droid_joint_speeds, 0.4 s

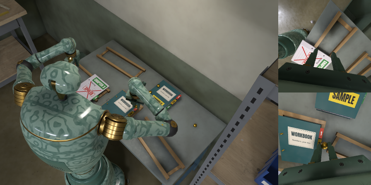R joints 49 49 -49 130 123 -142 -60, 362 -222 117, 1 -1 -100, 4 -100 2, 20. L joints 66 47 -55 101 120 -132 4, 484 269 141, 0 0 -100, 100 0 0, 44. Torso joints 350. Base. Camera -377 -526 1353, 55 21 -81, 37 -93 1

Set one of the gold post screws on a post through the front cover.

[0.49, -0.64, -0.67, -0.17, -0.02, 0.04, -1.16, 1.00, -0.01, 0.00, 0.00, 0.00, -0.01, 0.00, 0.00, 0.60, 0.002, 0.000, 0.000, 0.000]
